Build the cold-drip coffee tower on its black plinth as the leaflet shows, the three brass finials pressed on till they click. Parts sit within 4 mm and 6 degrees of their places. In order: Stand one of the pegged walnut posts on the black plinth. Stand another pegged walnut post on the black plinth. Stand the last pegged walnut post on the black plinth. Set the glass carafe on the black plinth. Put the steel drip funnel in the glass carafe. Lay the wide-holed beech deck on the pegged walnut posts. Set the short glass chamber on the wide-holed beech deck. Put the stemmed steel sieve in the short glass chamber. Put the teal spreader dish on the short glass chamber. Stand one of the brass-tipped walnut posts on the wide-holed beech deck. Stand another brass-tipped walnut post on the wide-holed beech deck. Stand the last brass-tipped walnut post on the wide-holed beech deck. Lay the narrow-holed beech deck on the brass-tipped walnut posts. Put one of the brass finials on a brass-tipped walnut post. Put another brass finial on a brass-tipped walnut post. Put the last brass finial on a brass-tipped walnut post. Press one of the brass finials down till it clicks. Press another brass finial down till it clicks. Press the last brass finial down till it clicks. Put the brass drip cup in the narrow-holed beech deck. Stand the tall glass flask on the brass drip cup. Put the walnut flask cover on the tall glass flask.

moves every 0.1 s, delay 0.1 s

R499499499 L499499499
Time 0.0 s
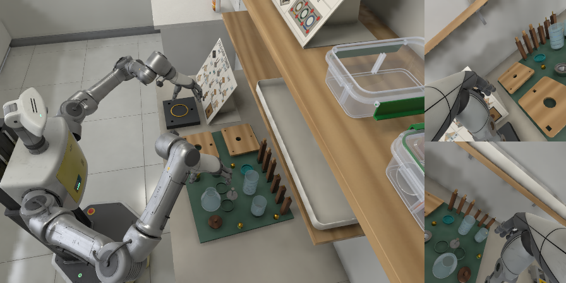C552 R501716384500600500599500510104t509490633i525612635m507613635r489613631e443701309 L473738503500600500400500490104t509510633i525388635m506387635r489387631e394733555

hold
Lr499511501
Lr499545493
Li501500500r500563468
Lr501551444
Lr502522452
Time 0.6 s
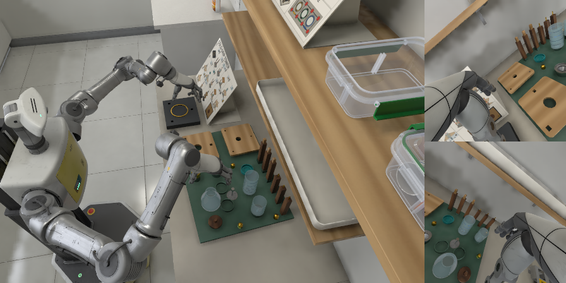C552 R502716383500600500599500510104t509490633i525612635m507613635r489613631e443701309 L473738503500600500400500490104t509510633i526388635m506387635r488453597e394733555

hold
Lr500500492
hold
R498498499 L499497500
R498494499e501496501 L499493500e502495499
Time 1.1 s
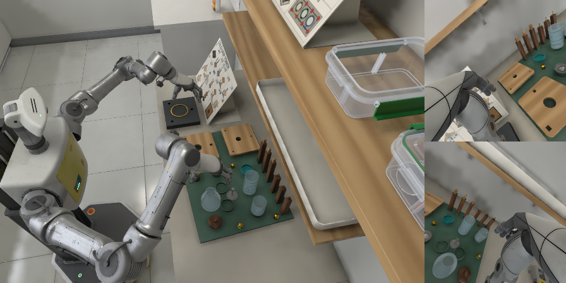C552 R501716383500600500599500510104t509490633i525612635m507613635r489613631e443701309 L473738503500600500400500490104t509510633i526388635m506387635r489457571e394733555

R499488499e501489501 L498487499e502489499
R499481500e501483501 L498482499e501484499
R498477500e501480502 L498477499e502480499
R498473499e501478503 L499473499e504477498
R499475499e501479503 L499474499e504479498
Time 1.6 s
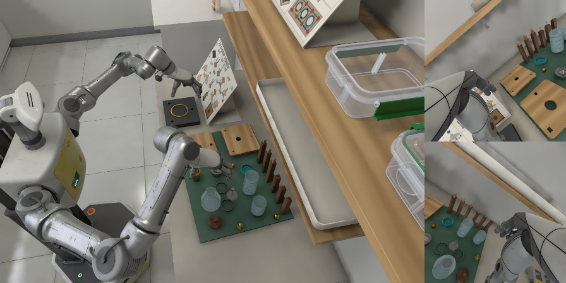C552 R501706384500600500599500510104t509490633i525612635m507613635r489613631e443692309 L473728503500600500400500490104t509510633i526388635m506387635r489457571e394724555

R499479499e502481502 L499478499e503482498
R499479499e502481501 L499479499e502481499
R499477499e501479501 L499477500e501478499
R499478499e501480501 L499478500e501479499
R498479499e501480501 L499478499e502480499
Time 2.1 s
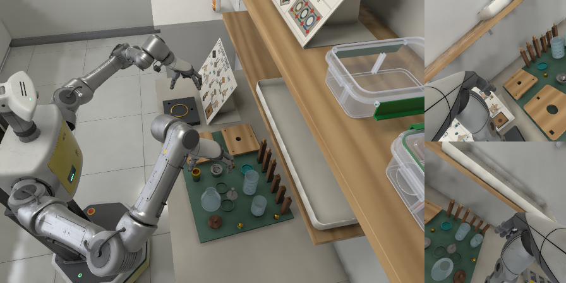C552 R502696384500600500599500510104t509490633i525612635m507613635r489613631e443683309 L473718504500600500400500490104t509510633i526388635m506387635r489457571e394715555

R499478499e501479502 L499477499e503480498
R499478499e501480502 L499478499e503481499
R499480499e502482502 L499480499e502482499
R498479500e502482501 L499479499e502481499
R498477500e501479501 L498477499e502479499
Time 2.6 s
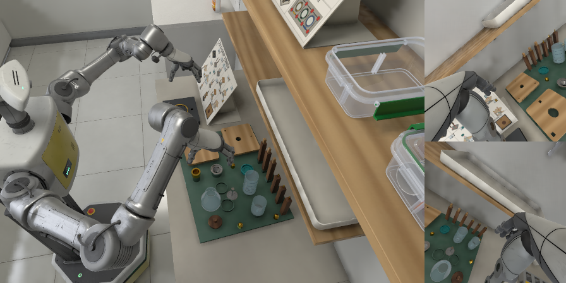C552 R501684384500600500599500510104t509490633i525612635m507613635r489613631e443670309 L474706503500600500400500490104t509510633i526388635m506387635r489457571e394702555

R499478499e501479501 L498477499e502479499
R499477499e501479501 L498476500e502479499
R499477499e501479501 L499477499e502479499
R498477499e501479502 L499478499e502479499
R498479499e501482501 L499479499e502481499
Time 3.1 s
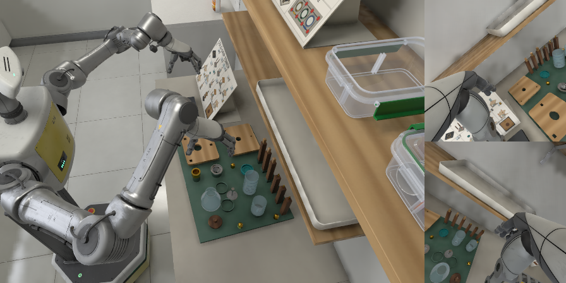C552 R502674384500600500599500510104t509490633i525612635m507613635r489613631e443661309 L473696503500600500400500490104t509510633i526388635m506387635r489457571e394692555

R499483499e502484501 L499482499e502483499
R499488499e502487500 L499488499e501487499
L499494499
hold
hold
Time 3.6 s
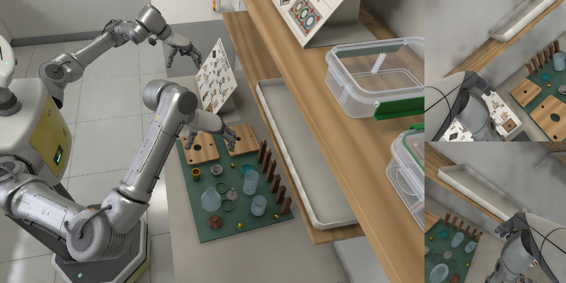C552 R501668384500600500599500510104t509490633i525612635m507613635r489613631e443653308 L474690503500600500400500490104t509510633i526388635m506387635r489457571e394684556

hold
hold
hold
B502496499
B506487498
L499499498 B511476496
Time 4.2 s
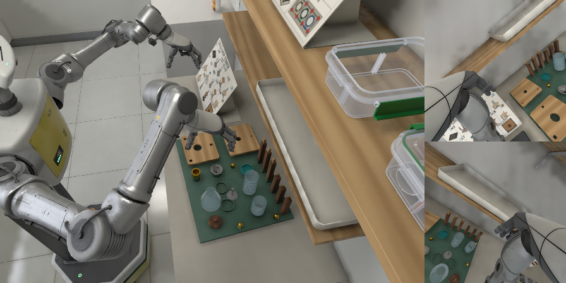C552 R502667383500600500600500510104t509490633i525612635m507613635r489613631e444653306 L474690503500600500400500490104t509510633i526388635m506387635r489457571e395684553

B516467495
B520458493
B524450492
B526444491
B528440491
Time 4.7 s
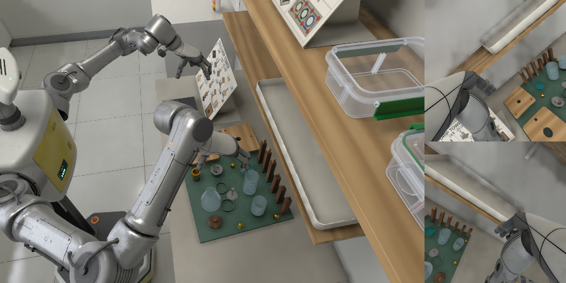C552 R512668362500600500600500508104t509490633i525612635m507613635r489613631e451653288 L486690483500600500400500492104t509510633i526388635m506387635r489457571e408685536

B529438490
B530437489
B529438489
B528440490
B526445491
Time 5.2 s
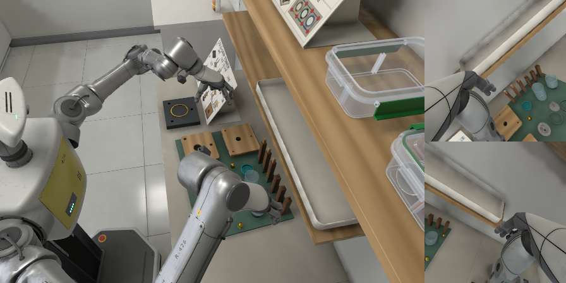C552 R528668325500600500600500504104t509490633i525612635m507613635r489613631e465653254 L507690447500600500400500496104t509510633i526388635m506387635r489457571e430684503

B523452492
B519460494
B515469495
B511478496
B506488498
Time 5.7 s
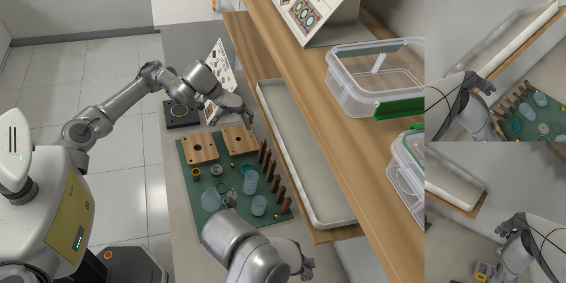C552 R539668297500600501600500502104t509490633i525612635m507613635r489613631e474653228 L521690419500600501400500498104t509510633i526388635m506387635r489457571e445684479

hold
hold
hold
hold
hold
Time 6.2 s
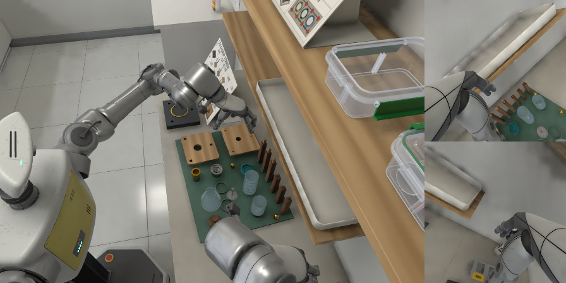C552 R540667295500600500600500501104t509490633i525612635m507613635r489613631e475653225 L522690417500600500400500499104t509510633i526388635m506387635r489457571e448684475

hold
hold
hold
hold
hold
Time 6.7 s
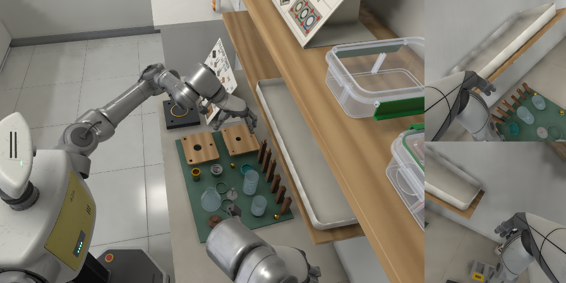C552 R540668294500600500600500501104t509490633i525612635m507613635r489613631e475653225 L523690416500600500400500499104t509510633i526388635m506387635r489457571e448684475

L501508505t501496501i500503501m500502500
L503518512t501493501i500506501m500506500
L505529522500498500500t502490500i500509500m500509500
L506536529500497499500t502490500i500510500m500510500
L507541533500496499500t502490500i500509499m500510500
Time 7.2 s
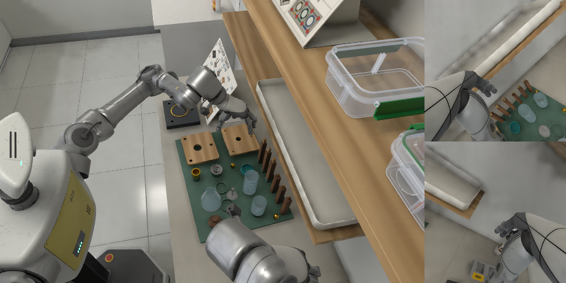C552 R540668294500600500600500501104t509490633i525612635m507613635r489613631e475653225 L524697421500600500400500498092t510502634i526395636m506393635r489457571e443688478

L509542534500495499500t502490500i500509500m500510500
L511543534500494499500t502490500i500510500m500510500
L514542534501493499500t502490500i500510500m500511500
L517540533501493499500t502490500i500511500m500511500
L520538533501493498500t500497500i500502500m500502500
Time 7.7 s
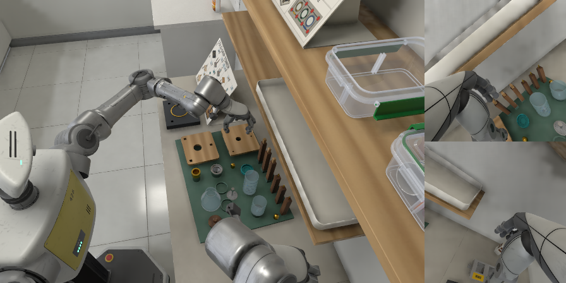C552 R540668294500600500600500501104t509490633i525612635m507613635r489613631e475653225 L531721441501600500401501487056t513485634i526413636m506412635r489457571e432700482

L523537533501494498500t501482497i499509499m500509498r500499498
L525537532500495498500t500501500i500503500m500503500r501500500
L527537530500495499500t499500500i500502500m500501500
L528537528501495499500t499506501m500499501r500500501
L529538525501496499500
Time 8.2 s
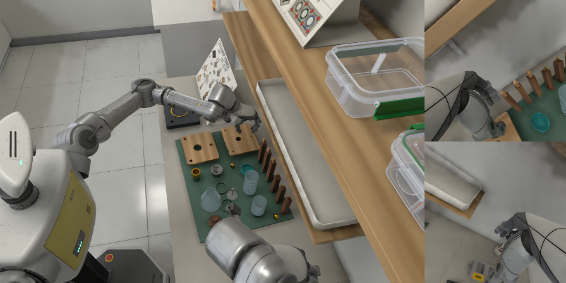C552 R540668295500600500600500501104t509490633i525612635m507613635r489613631e475653225 L542739457502600500402502479043t514478634i525419635m506418635r490457571e433708479

L530540521501497498500
L529540514501498498500
L526538506
L519530499501499499500
L513520495
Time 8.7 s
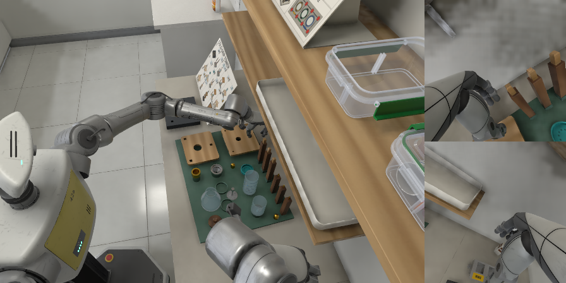C552 R540668295500600500600500501104t509490633i525612635m507613635r489613631e475653225 L557760467502600500403502474045t514480634i525419635m506419635r489456571e442718471

L507509495
hold
hold
hold
hold
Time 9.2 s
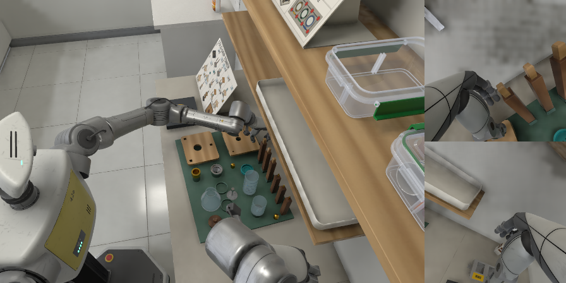C552 R540668294500600500600500501104t509490633i525612635m507613635r489613631e475653225 L560766466503600501404503474045t514480634i525419635m506419635r489456571e445721467

hold
L499498498
L498497498
L498497498
hold
hold
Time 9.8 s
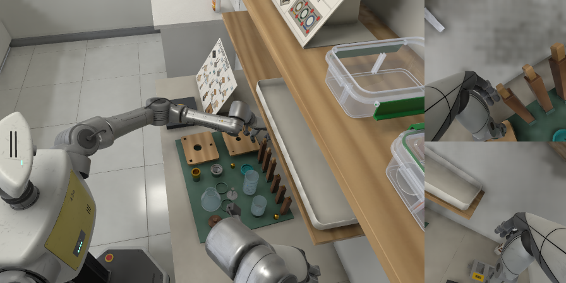C552 R540668294500600500600500501104t509490633i525612635m507613635r489613631e475653225 L560766466503600501404503474045t514480634i525419635m506419635r489456571e445721467

L500500492t501497500i500503500m500503500
L502502486t501495500i500505500m500505500
L503503482i500505500m500505500
L503502482t501496500i500505500m500505500
L503501483t500497500i500505500m500505500
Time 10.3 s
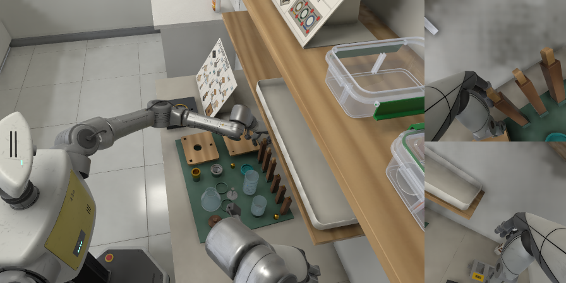C552 R540668294500600500600500501104t509490633i525612635m507613635r489613631e475653225 L562767461503600501404503473035t514475634i525424635m506424635r489456571e447722465

L503500485t500497500
L501499490t500497500
Lt500497499i500502499m500502499
Lt500500501i500501500m500501500
L499499500t500499500
Lt500501500
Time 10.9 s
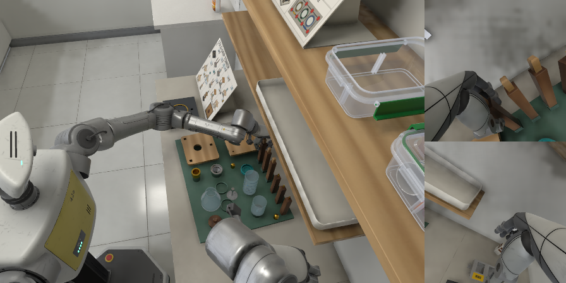C552 R540668294500600500600500501104t509490633i525612635m507613635r489613631e475653225 L563768456503600501404503474025t515471634i525429635m506429635r489456571e449724463

Lt500497500i500503500m500504500
Lt501496500i500505500m500505500
Li500505500m501505500
Lt500499500i500505500m501505500
Lt500495499i500502499m500502499
Lt501487496i499504498m499504497r500500497
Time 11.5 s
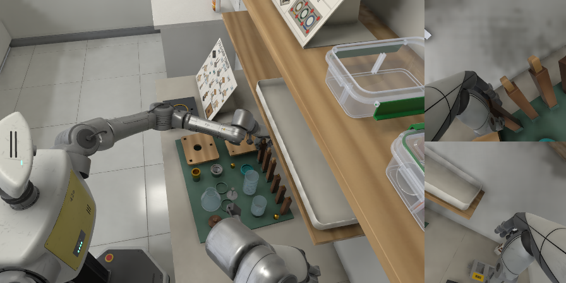C552 R540668294500600500600500501104t509490633i525612635m507613635r489613631e475653225 L563768456503600501404503474019t515469634i526434636m507434636r489456571e449724463

Lt502479493i499507497m499507496
L499498499t502480493i499508497m499508496r500500497
L498493499t502482494i498510497m500509496r500500497
L498487499t501482495r500500497e504492502
L499483499t501482495r500500497
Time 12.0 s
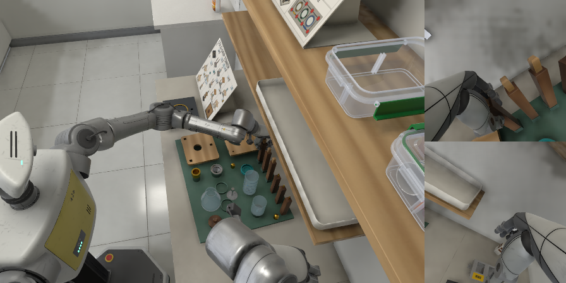C552 R540668294500600500600500501104t509490633i525612635m507613635r489613631e475653225 L563766456503600501404503474017t516466633i525433635m507433635r489456567e449722464

L499484499t501482494r500499497
L499489499t502482494i499509497r500499497
Lt501482494r500499497
Lt501482494
Lt501482494r500499498
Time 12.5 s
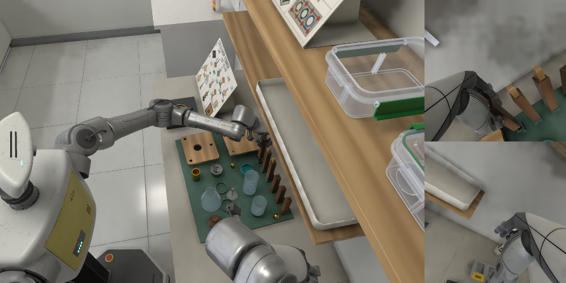C552 R540668294500600500600500501104t509490633i525612635m507613635r489613631e475653225 L563762456503600501404503474017t516467634i525433635m507433635r489455562e449720465

L497498500t501482494
L491495506t501482494r500499499
L484491513t501482494
L475487522t501482494
L467485529499500500500t501482494
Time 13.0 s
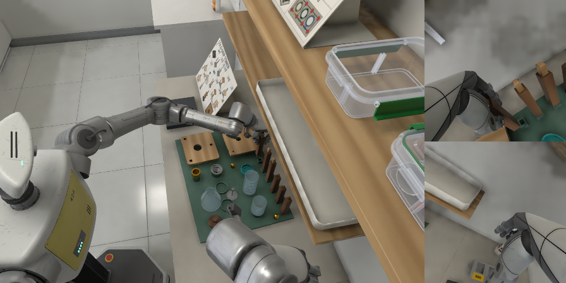C552 R540668294500600500600500501104t509490633i525612635m507613635r489613631e475653225 L557759461503600501404503473017t516467634i525433635m507433635r489454560e443718470

L461485533t501482494
L459486534t501482494
L458487535t501482494
L459488534t501482494
L458489534t501482494
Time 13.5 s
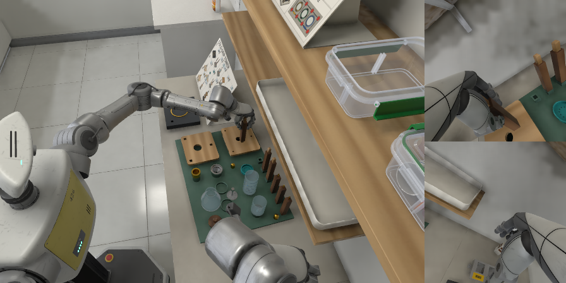C552 R540668295500600500600500501104t509490633i525612635m507613635r489613631e475653225 L539753477504600500404504474017t516467634i525434635m507433635r489454560e426712480

L458490534t501482494
L457491534500501500500t501482494e460470515
L457493534t501482494e461465513
L457493535499501501500t501482494m499509497e463466509
L458494535499501501500t501482494e467467506
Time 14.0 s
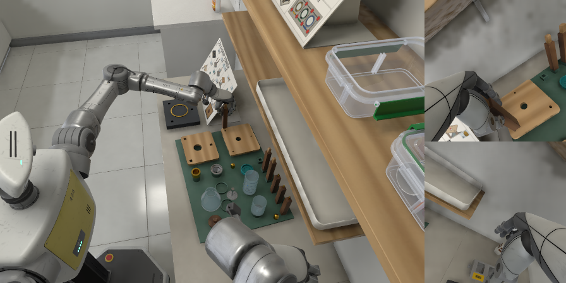C552 R540668295500600500600500501104t509490633i525612635m507613635r489613631e475653225 L517749495504600500403504475017t516467634i525434635m507433635r489454560e403697489

L459495536t501482494e469469503
Re501499501 L460498536t501482494e472476501
L461499539500501500500t501482494
L461505539t501482494
L464505541t501482494
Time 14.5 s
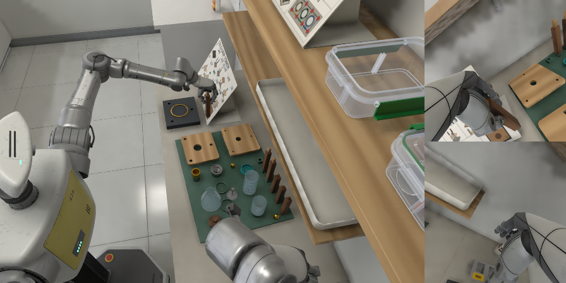C552 R540668294500600500600500501104t509490633i525612635m507613635r489613631e475653225 L497748514504600499403504477017t516467634i525433635m507434635r489454560e386682490

L466508542500500501500t501482494
L468511542500501501500t501482494
L469514540t501482494
L472515535t501482494
L477515528t501482494
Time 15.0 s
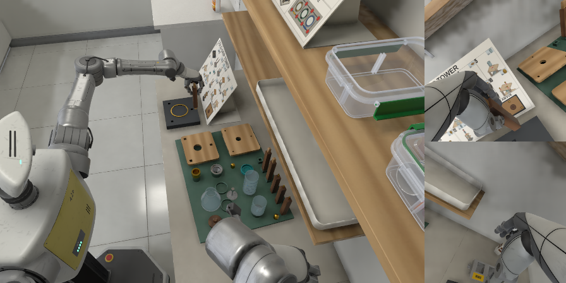C552 R540668295500600500600500501104t509490633i525612635m507613635r489613631e475653225 L480755535504600498403503478017t516467634i525433635m507434635r489454560e378687490

L487515515t501482494
L495514504t501482494
L498509499t501482494
Lt501482494
Lt501482494
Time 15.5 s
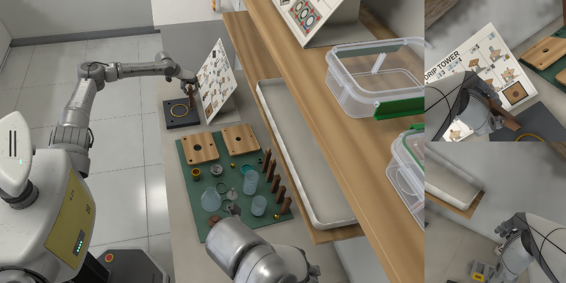C552 R540668295500600500600500501104t509490633i525612635m507613635r489613631e475653225 L475762541503600499403503478017t516467634i525433635m507434635r489454560e378694489

Lt501482494
Lt501482494
Lt501482494
L500499499t501482494
L500499499502501500500t501482494
L500501498t501482494
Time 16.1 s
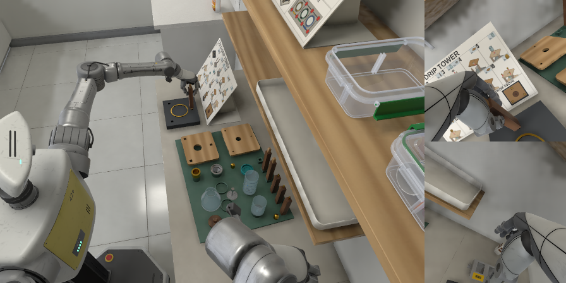C552 R540668295500600500600500501104t509490633i525612635m507613635r489613631e475653225 L475762541503600499403503478017t516467634i525433635m507434635r489454560e378694489

L499502498502501500500t501482494
L499504499t501482494
L499505499t501482494
L499506499t501482494
L499508499t501482494
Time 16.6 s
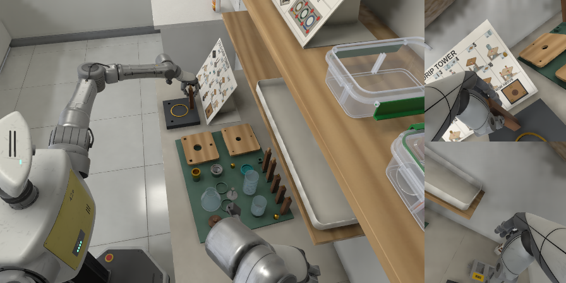C552 R540668295500600500600500501104t509490633i525612635m507613635r489613631e475653225 L476764541503600501402503479017t516467634i525433635m507434635r489454560e378695489

L499508499t501482494
Lt501482494
Lt501482494
Lt501482494
Lt501482494
Lt500491498i499505499m500505498
L499498499t500499500i500501500m500501500
Lt500501500i500499500m500499500
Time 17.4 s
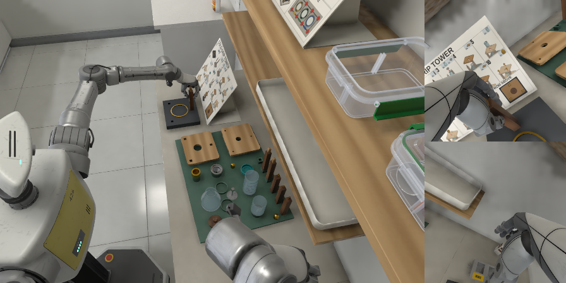C552 R540668294500600500600500501104t509490633i525612635m507613635r489613631e475653225 L476767541503600501402503479017t516467634i525433635m507434635r489454560e379697489

L498497499
Lt500500499i500499500m500499500
L499496498i500499500m500499500
L499491498t499504500i500495500m500495500r500500501
L499481499t499509500i500491500m500491500r500502505e500487501
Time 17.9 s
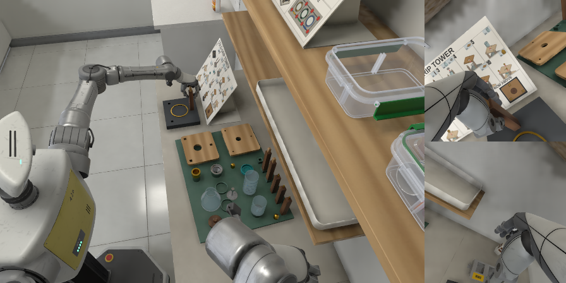C552 R540668295500600500600500501104t509490633i525612635m507613635r489613631e475653225 L476767541503600501402503479021t515469634i526432635m507432636r489454560e378697489

L498470499t498511501i500489500m500489500r500501506e499481502
L499460498t499507500m500492500r500501506e499478502
L501457493i500496500r500501506e498477501
L507460485e498477501
L514472472r500501503e501479500
